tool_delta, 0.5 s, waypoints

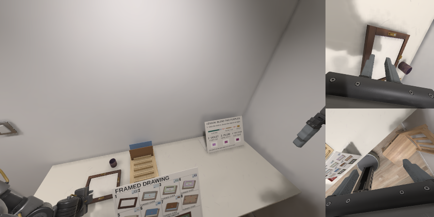R 467 258 206, 0 100 0, 97 0 -25, 110. L -419 761 263, -12 84 53, -19 -54 82, 26. Base. Head 14 32. Camera 822, 0 53 85, 100 0 0

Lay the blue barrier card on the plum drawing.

R500500500 L378646484532500500500 B500500500
